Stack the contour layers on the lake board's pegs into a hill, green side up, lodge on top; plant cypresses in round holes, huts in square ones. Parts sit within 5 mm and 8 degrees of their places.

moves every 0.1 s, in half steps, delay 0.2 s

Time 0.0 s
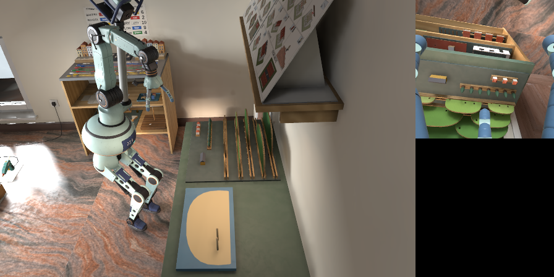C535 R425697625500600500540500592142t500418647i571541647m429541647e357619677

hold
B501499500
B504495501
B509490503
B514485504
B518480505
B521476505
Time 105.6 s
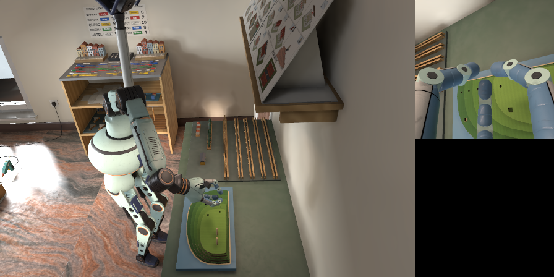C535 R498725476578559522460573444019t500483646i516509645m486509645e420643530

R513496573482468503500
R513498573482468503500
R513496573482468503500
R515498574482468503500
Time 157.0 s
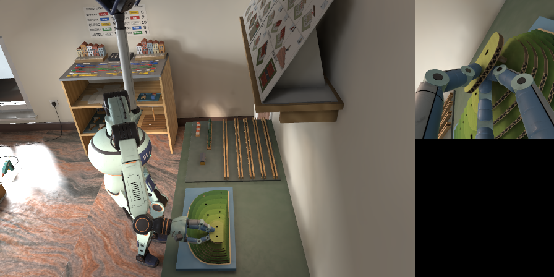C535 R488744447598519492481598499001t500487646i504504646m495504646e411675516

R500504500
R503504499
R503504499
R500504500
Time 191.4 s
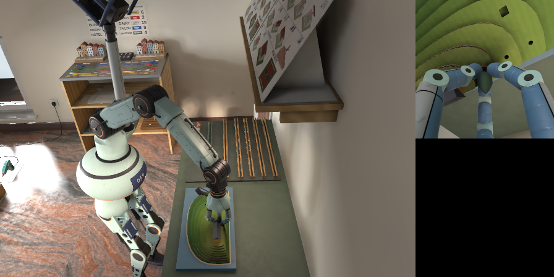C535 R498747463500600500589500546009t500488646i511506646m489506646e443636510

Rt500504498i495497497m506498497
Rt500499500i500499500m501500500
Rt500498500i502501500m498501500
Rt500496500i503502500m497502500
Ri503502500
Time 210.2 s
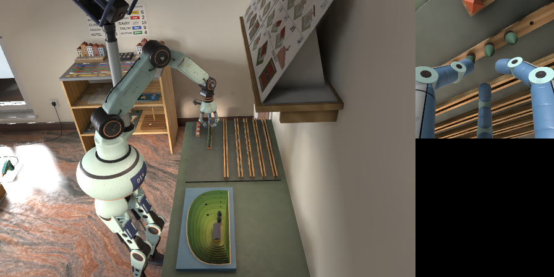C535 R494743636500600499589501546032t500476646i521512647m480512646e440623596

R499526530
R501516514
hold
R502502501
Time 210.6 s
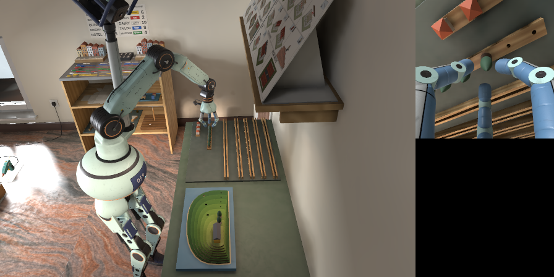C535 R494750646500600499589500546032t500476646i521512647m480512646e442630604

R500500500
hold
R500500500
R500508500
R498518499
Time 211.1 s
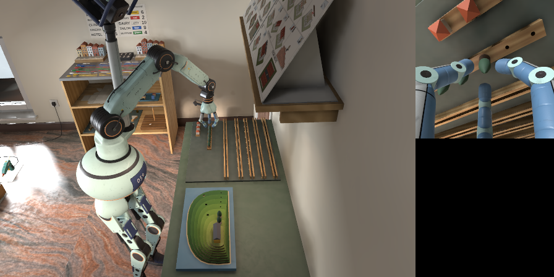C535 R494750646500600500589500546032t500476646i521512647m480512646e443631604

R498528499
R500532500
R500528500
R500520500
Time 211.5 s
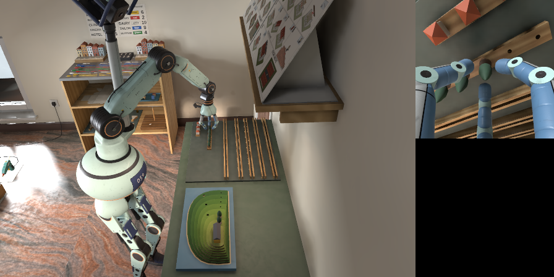C535 R493755646500600500589500546032t500476646i521512647m480512646e444633605

R500510500
hold
hold
Rt500505500i496498500m504497500
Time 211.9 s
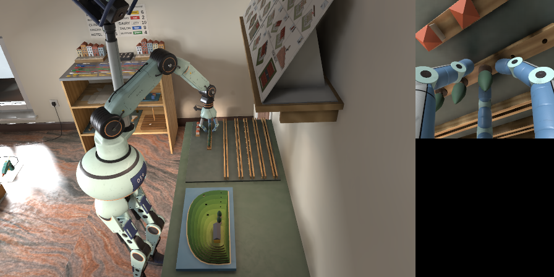C535 R494758646500600500589500546032t500476646i521512647m480512646e445635606

hold
Rt500505500i496498500m504497500
Rt500505500i496497500m504498500
Rt500505500i496497500m504498500
Rt500505500i496497500m504498500
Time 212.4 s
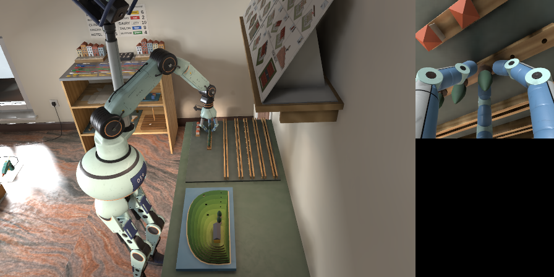C535 R494758646500600500589500546022t500481646i517510647m483509647e445635606

Rt500505500i495498500m504497500
Rt500505500i495498500m505497500
Rt500505500i495498500m505497500
Rt500502499i496498498m504498498
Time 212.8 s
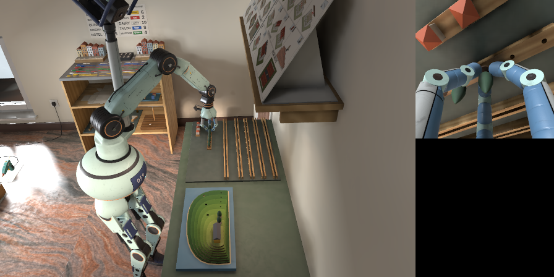C535 R494758646500600500589500546012t500487647i513507647m487507647e445635606

Rt500505497i492495495m508496495
Rt500508495i488493492m512494492
Ri489493493
hold
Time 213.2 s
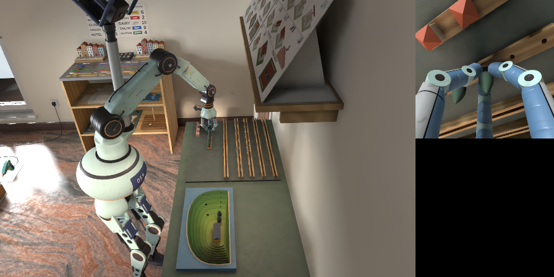C535 R494758646500600500589500546009t500488647i512507647m489506647e445635606

Rt500507496
hold
hold
R500494500
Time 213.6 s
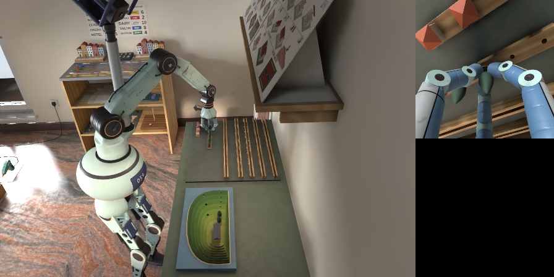C535 R494758646500600500589500546009t500489646i512506647m489506646e445635606

R498488499
R499474497
R500460493
R500448477
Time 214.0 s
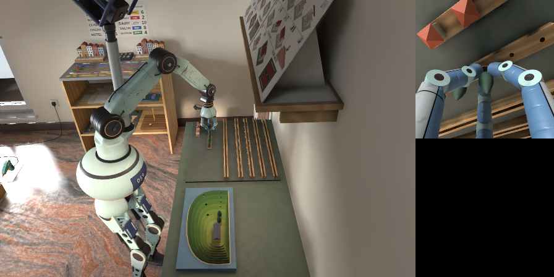C535 R493756646500600500589500546009t500489646i512506646m489506646e444634605

R500446456
R503452432
R504462414
R505470401
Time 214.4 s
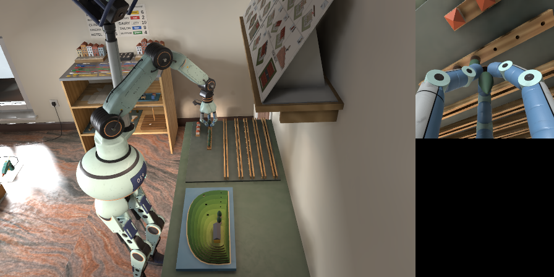C535 R494744636500600500589500546009t500489646i512506646m489506646e441624597

R504478398
R505482394
R504486395
R503488393
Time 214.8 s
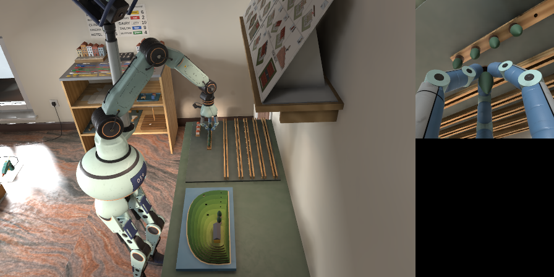C535 R494739617500600501589499546008t500489646i512506646m489506646e439617587

R503490393
R504492395
R505494394
R505496394
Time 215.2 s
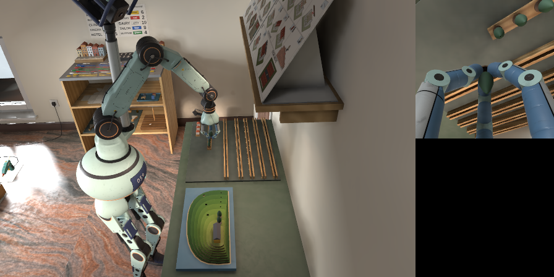C535 R495737593500600501589499546008t500489646i512506646m489506646e437612575

R504496391
R505498394
R504498395497498501500
R505500394
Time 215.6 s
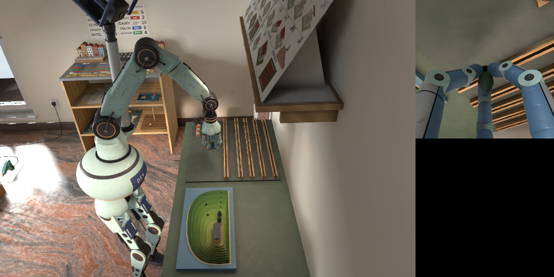C535 R496736569500600501589500546008t500489646i512506646m489506646e436610564

R504500395
R503502393
R505504394
R505504394
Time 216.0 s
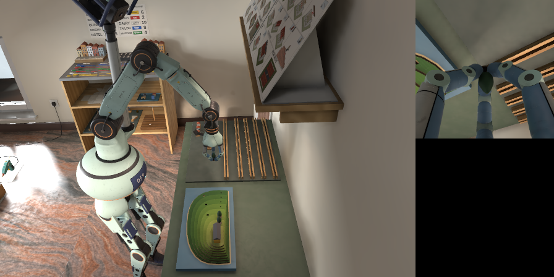C535 R496735546500600500588500547008t500489646i512506646m489506646e436610553

R504506391i489495494m510495494
R504508391
R506510392
R505510394
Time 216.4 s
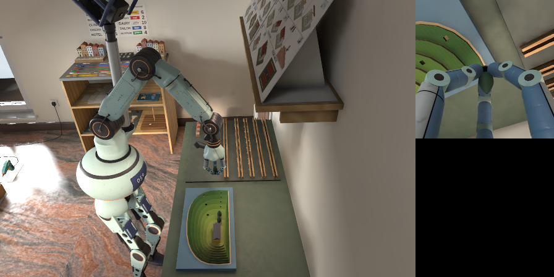C535 R497737522500600500588500547009t500489646i511506646m489506646e438612543

R505512394
R504516398
R504518407
R504518423
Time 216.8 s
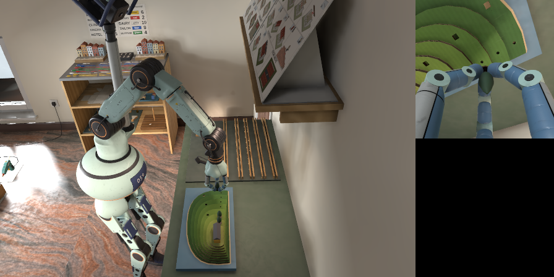C535 R498739498500600500588500547009t500489646i511506646m489506646e440618531

R502518438
R502512462
R502508478
hold
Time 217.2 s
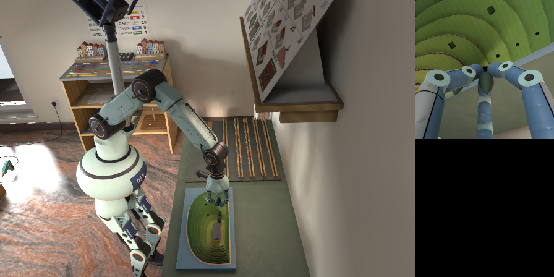C535 R498743482499600500588500547009t500489646i511506646m489506646e442625522

R499502497
R500500500
hold
hold
hold
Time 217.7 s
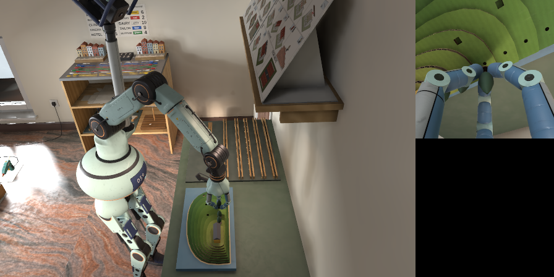C535 R498744480500600500588500547009t500489646i511506646m489506646e443627520

R500502500
R500506500
R501508498
R501510498
R501510498501500498500
R501510498t500506497i489494493m511495494
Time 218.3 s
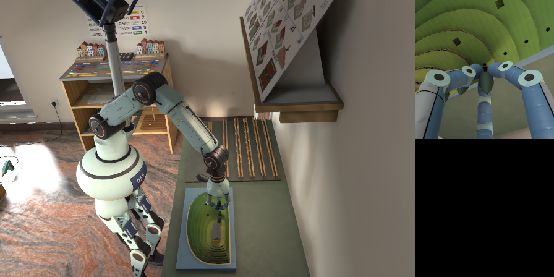C535 R499745480500600500588500547009t500489646i511506646m489506646e443627520

R501510498
R501510498
R500512500
R500512500
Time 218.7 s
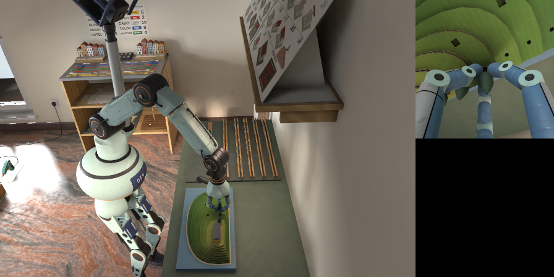C535 R499747480500600500588500547009t500489646i511506646m489506646e444629519

R500510500
R500508500
R500506500
hold
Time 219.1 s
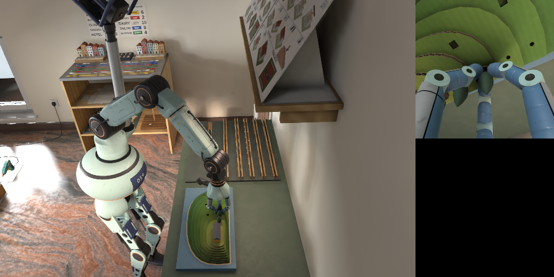C535 R499749480501600500588499547009t500489646i511506646m489506646e445630518

hold
R500502500502500501500t500503498i494497497m506498497
Rt500499500i499500500m501500500
Rt500498500i502501500m498501500
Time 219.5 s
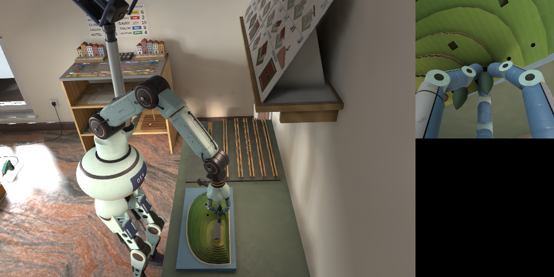C535 R499750480500600500588499547009t500489646i511506646m489506646e445631518

Rt500496500i504502500m496502500
Ri503502500m497502500
hold
hold
